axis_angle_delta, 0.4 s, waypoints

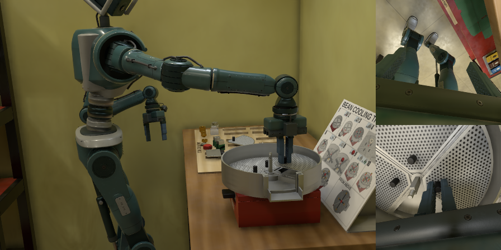R 436 -640 152, -1 -1 -100, 100 -8 -1, 11. L 227 156 37, 0 -24 -97, 44 -87 22, 110. Base. Camera -139 -1669 549, 27 93 -24, 96 -28 -5

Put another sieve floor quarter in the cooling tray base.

right position: 0.1 -0.1 -1.9; rotation: -0.27 -0.94 0.19 0.2; gripper: 0.0
left position: 0.0 0.0 0.0
base: 0.0 0.0 0.0
